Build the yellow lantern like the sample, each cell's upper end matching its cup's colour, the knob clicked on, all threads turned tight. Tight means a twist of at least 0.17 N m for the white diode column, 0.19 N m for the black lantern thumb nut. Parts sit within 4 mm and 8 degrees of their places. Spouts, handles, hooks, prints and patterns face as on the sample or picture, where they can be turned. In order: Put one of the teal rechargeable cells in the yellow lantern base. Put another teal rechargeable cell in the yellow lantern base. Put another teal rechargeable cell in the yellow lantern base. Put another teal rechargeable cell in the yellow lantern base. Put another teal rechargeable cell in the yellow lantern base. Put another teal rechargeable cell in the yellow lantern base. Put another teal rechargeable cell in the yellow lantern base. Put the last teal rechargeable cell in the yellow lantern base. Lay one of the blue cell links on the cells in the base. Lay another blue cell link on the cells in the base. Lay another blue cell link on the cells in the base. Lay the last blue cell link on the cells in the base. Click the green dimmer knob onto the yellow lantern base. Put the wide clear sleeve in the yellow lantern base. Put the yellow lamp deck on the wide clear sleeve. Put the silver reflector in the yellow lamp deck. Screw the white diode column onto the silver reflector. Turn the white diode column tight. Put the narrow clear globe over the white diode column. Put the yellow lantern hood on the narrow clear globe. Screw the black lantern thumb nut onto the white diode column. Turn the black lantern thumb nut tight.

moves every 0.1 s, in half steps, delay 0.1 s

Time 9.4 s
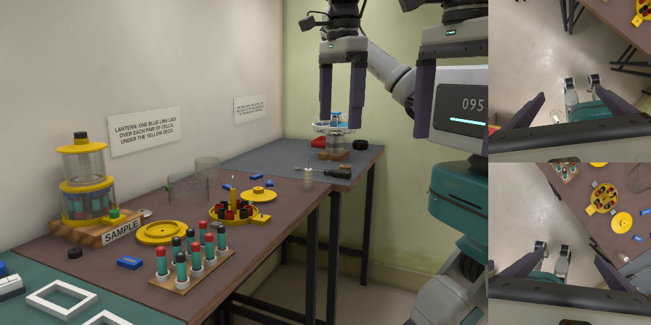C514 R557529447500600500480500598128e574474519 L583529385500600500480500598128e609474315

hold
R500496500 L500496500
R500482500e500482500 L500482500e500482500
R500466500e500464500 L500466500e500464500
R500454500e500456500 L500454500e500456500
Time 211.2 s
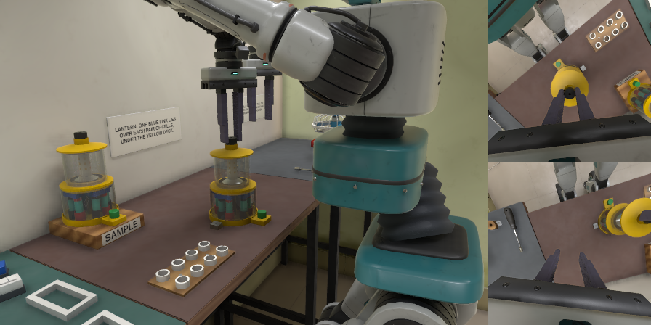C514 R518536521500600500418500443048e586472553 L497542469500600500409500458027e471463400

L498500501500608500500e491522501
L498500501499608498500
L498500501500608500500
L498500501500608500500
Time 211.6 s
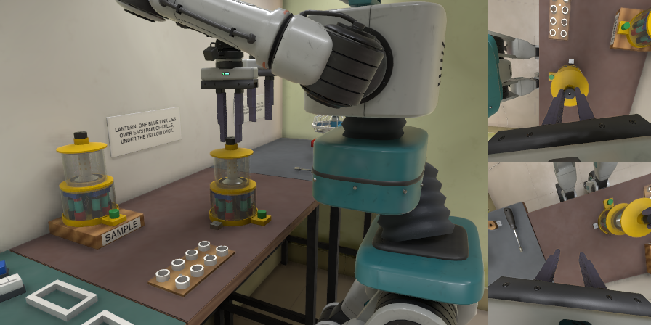C514 R518536521500600500418500443048e586472553 L497542469500600500408500539027e469469400

L498500501499608498500
L498502501499610498500e494518501
L498502501500610500500
L498502501500608500500
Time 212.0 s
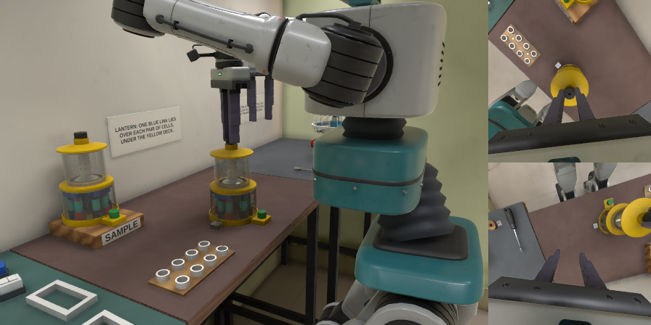C514 R518536521500600500418500443048e586472553 L497542469500600500467500594027e467474400

L498502501500608500500
L498502501500608500500
L498502501500608500500
L498502501500610500500e499512505
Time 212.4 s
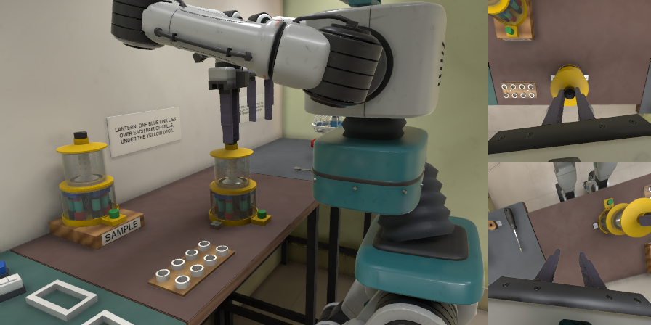C514 R518536521500600500418500443048e586472553 L497542469500600500547500588027e466479401

L498502501500610500500
L498502501500608500500
L498502501500600500500
L498502501500562500500
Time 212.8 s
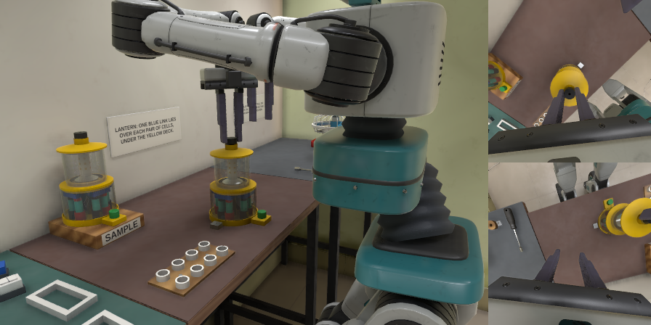C514 R518536521500600500418500443048e586472553 L497542469500600500597500524027e465483402

L498502501500522500500
hold
hold
L500500500500500500500
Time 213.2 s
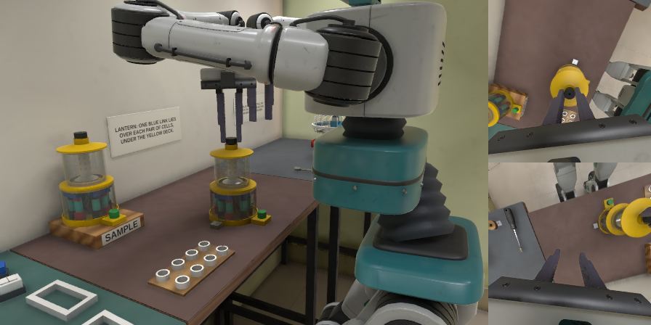C514 R518536521500600500418500443048e586472553 L497542469500600500600500496027e465484402

hold
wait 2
L498500501500492500510
L498502501500476500500
L498502501500442500500
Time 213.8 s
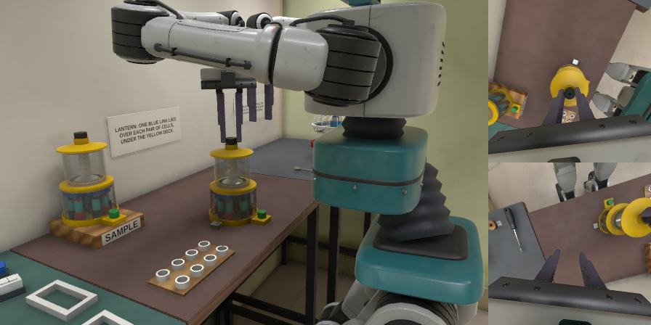C514 R518536521500600500418500443048e586472553 L497542469500600500600500501027e465484402

L498502501500410500500
L500500500498396501500
L502500499498394501500
L503500501500394500500e504478495
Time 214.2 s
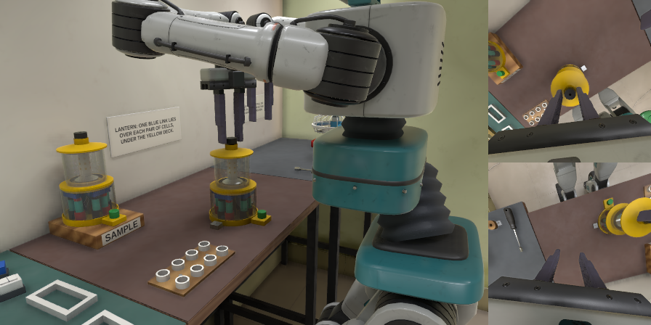C514 R518536521500600500418500443048e586472553 L497542469500600499578500563037e465482402

L500500500502394499500
L500498500500392500500
L500500500500392500500
L500500500500394500500
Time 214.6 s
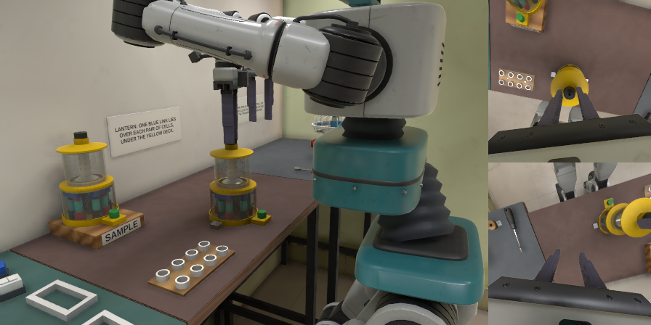C514 R518536521500600500418500443048e586472553 L497542470500600500507500600037e466478401

L500500500500394500500e505480497
L500500500500394500500
L500500500500394500500
L500500500500394500500e509474495
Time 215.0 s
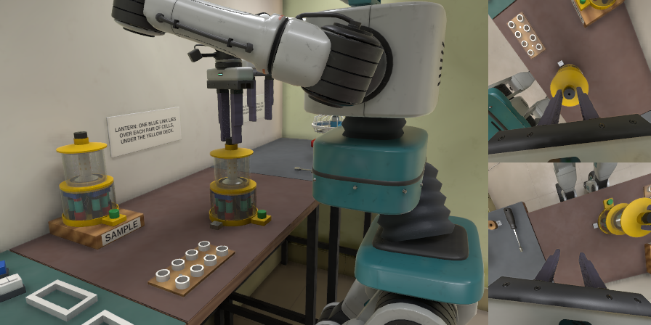C514 R518536521500600500418500443048e586472553 L497542469500600500432500574037e467474401

L500500500500394500500
L500500500500394500500
L500500500500392500500
L500500500500392500500
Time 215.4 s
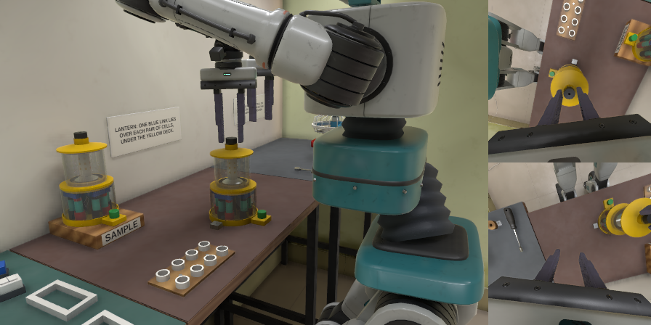C514 R518536521500600500418500443048e586472553 L497542469500600500400500501037e469468400

L500500500500394500500e515468498
L500500500501394502500
L500498500501394502500
L502500499500394500500
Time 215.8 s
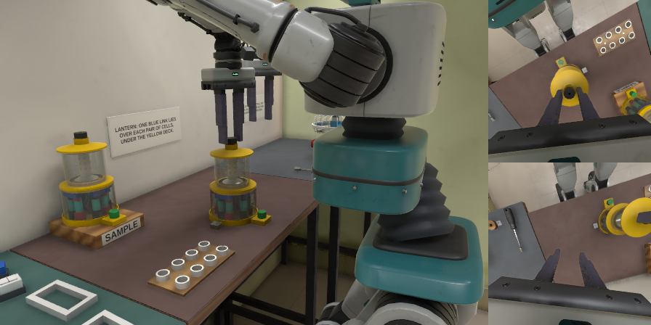C514 R518536521500600500418500443048e586472553 L497542469500600500431500428037e472462400

L500500500500394500500
L500500500500394500500
L500500500500394500500
L500500500500394500500e527466503
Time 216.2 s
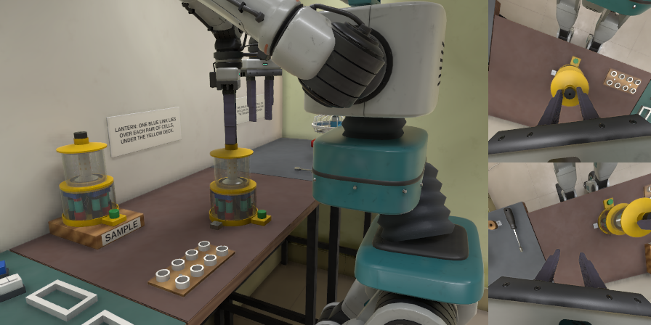C514 R518536521500600500418500443048e586472553 L497542469500600500505500400037e476456400

L500500500500400500486
L500498500500434500500
L500500500500480500500
L500500500500538500500
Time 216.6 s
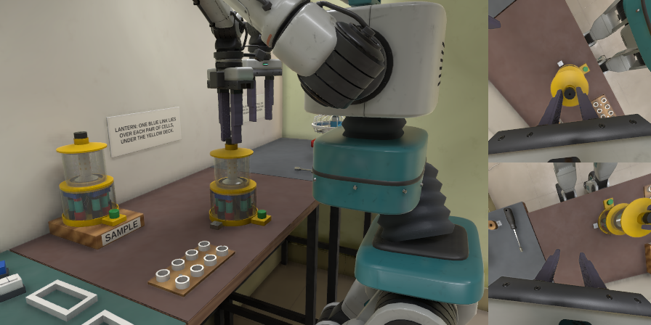C514 R518536521500600500418500443048e586472553 L497542469500600500560500420027e481450400

L498500501500586500500
L498500501500606500500
L498500501500610500495
L498502501500610500500
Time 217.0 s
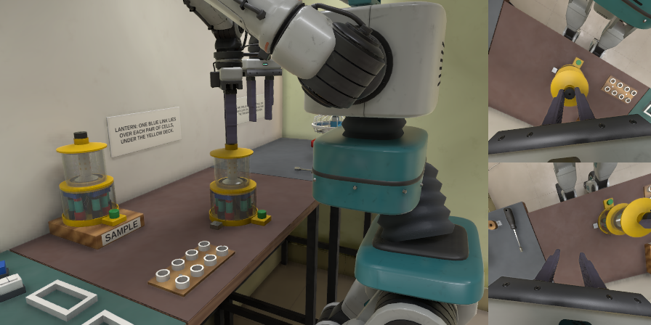C514 R518536521500600500418500443048e586472553 L497542469500600500501500400027e477455400

L498502501500608500500
L498502501500608500500e485526502
L498502501500608500500
L498502501500608500500
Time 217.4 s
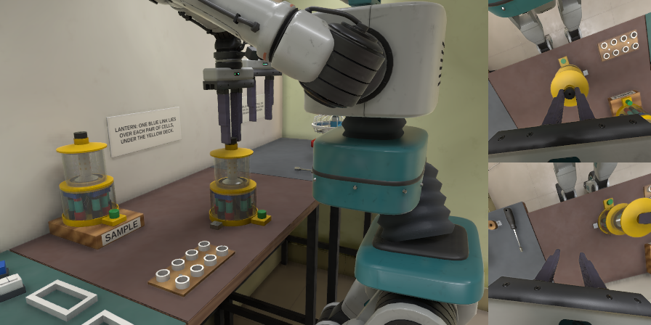C514 R518536521500600500418500443048e586472553 L497542469500600500427500432027e472462400

L498502501500608500500
L498502501500608500500
L498502501500610500500e490522503
L498502501500610500500
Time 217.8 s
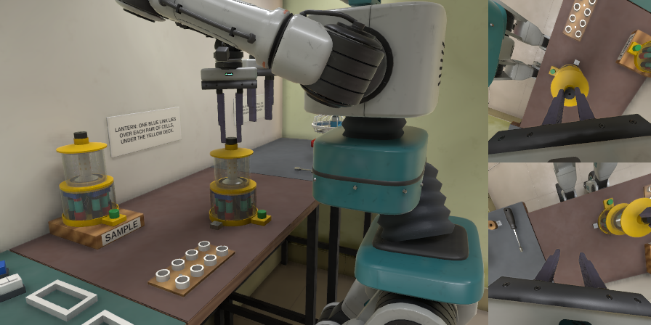C514 R518536521500600500418500443048e586472553 L497542469500600500400500508027e469468400

L498502501500608500500
L498502501500608500500
L498502501500608500500
L498502501500608500500
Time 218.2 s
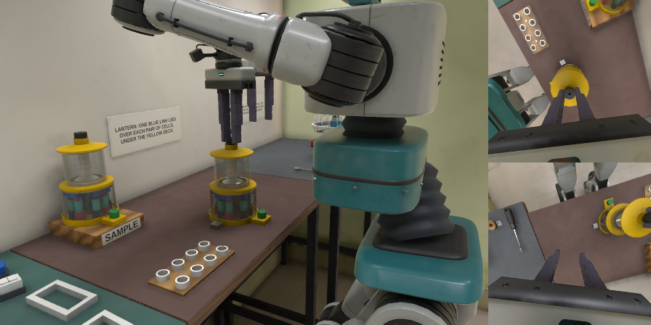C514 R518536521500600500418500443048e586472553 L497542469500600500439500579027e467473400

L498502501500610500500e497516502
L498502501500610500500
L498502501500608500500
L498502501500608500500
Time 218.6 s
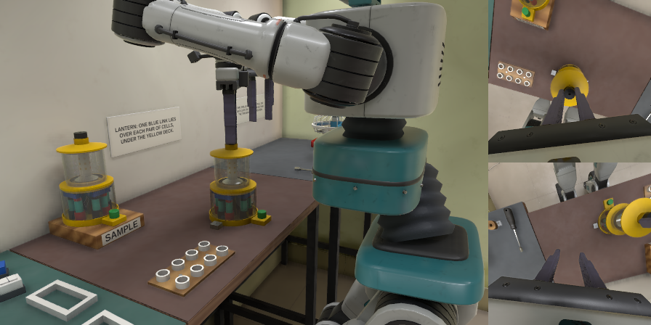C514 R518536521500600500418500443048e586472553 L497542469500600500518500598027e466478401

L498502501500608500500
L498502501500608500500e498514504
L498502501500610500500
L498502501500610500500
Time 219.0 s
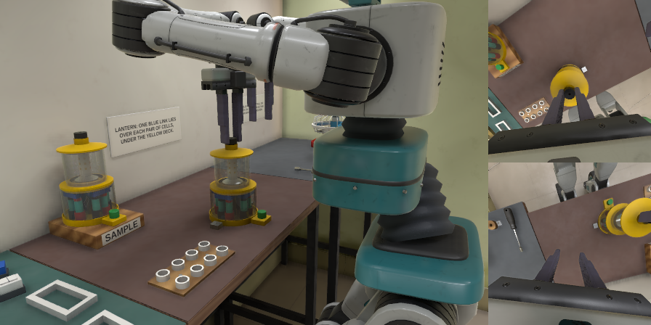C514 R518536521500600500418500443048e586472553 L497542469500600500585500553027e465482402

L498502501500602500500
L498502501500562500500
L498502501500520500500
hold
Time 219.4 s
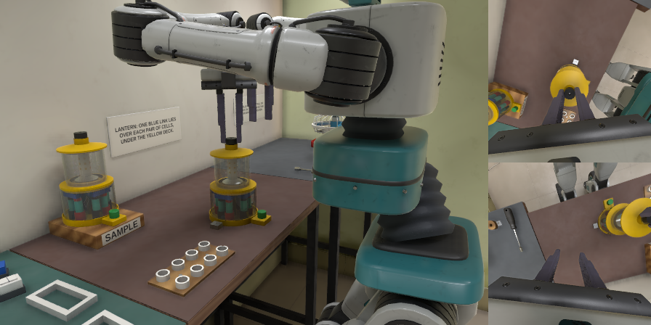C514 R518536521500600500418500443048e586472553 L497542469500600500600500497027e465485402

L498502501500500500500
hold
L500500500
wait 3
L498502501500492500510
L498502501500478500500
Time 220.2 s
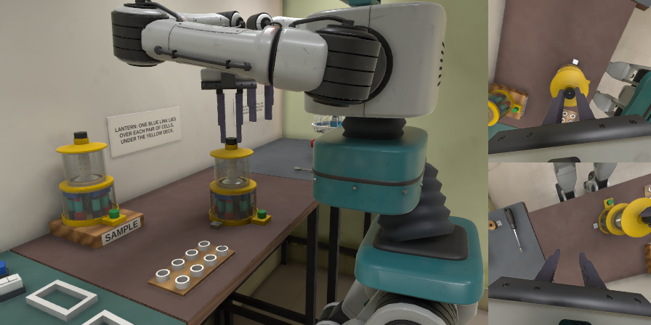C514 R518536521500600500418500443048e586472553 L497542469500600500600500497027e465485402

L498502501500444500500
L498502501500410500500
L500500500500396500500
L503498501500394500500
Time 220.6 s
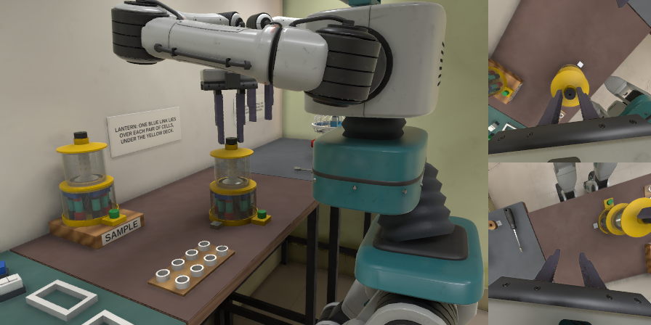C514 R518536521500600500418500443048e586472553 L497543469500600500593500537037e465484402

L502500499500394500500
L500500500500394500500e504478495
L500500500500394500500
L500500500500394500500
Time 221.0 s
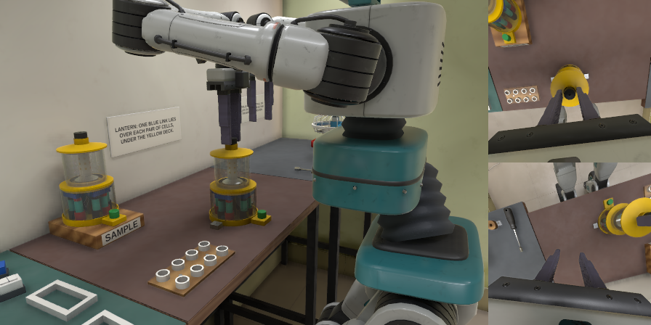C514 R518536521500600500418500443048e586472553 L497542470500600500537500593037e466480402

L500500500502394499500
L500500500502394499500
L500500500500394500500e506478499
L500500500500392500500
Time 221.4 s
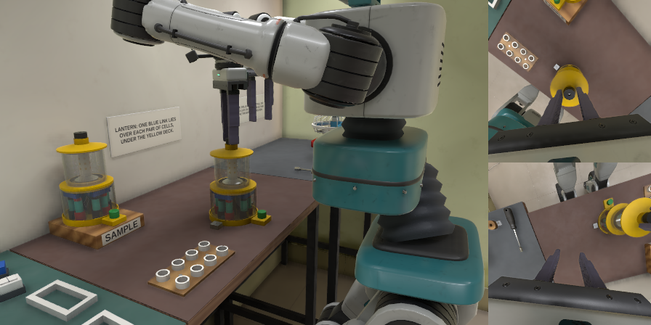C514 R518536521500600500418500443048e586472553 L497542469500600500458500591037e466477401

L501500502500392500500
L502500499500394500500
L500500500500394500500e510472497
L500500500500394500500
